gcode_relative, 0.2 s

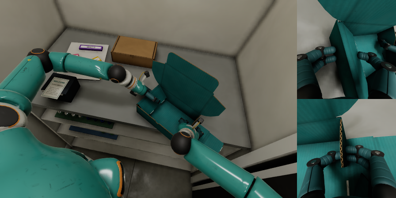R 538 -109 16, 72 4 -69, -2 -100 -7, 0, tips 0 -10 129, 12 5 130, -12 5 131. L 526 113 36, 48 -53 -69, -31 -85 43, 47, tips 0 33 131, 12 -31 131, -12 -31 131. Base. Camera 156 -113 667, 45 32 -83, 66 -75 7

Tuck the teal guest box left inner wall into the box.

T1 M100 (thumb) 0.0 0.1 1.3
T2 G91 G1 X-0.3 Y0.2 Z-1.3 A1.5 B0.1 C1.0 S44.2
T2 M100 (thumb) 0.0 2.4 0.4
T2 M100 (index) 0.0 4.7 0.1
T2 M100 (middle) 0.0 5.3 0.1
